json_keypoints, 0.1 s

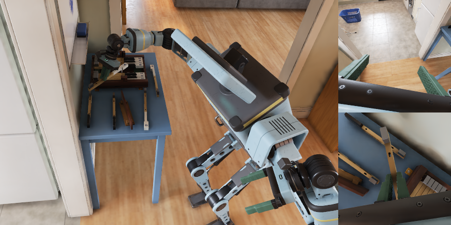R 516 -572 116, 40 11 -91, 51 -85 12, 11. L 345 413 352, 76 -31 -57, -51 -83 -23, 110. Base. Camera 802 710 1095, -35 -64 -68, -91 42 8
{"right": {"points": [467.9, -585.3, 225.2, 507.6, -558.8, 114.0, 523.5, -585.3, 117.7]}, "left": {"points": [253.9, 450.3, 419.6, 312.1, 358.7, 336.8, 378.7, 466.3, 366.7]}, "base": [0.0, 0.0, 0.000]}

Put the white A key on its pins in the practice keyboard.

{"right": {"points": [438.2, -632.2, 227.0, 482.9, -618.0, 116.1, 488.6, -637.3, 117.8]}, "left": {"points": [253.8, 450.3, 419.6, 312.0, 358.8, 336.7, 378.6, 466.3, 366.7]}, "base": [-0.1, -0.1, 0.000]}
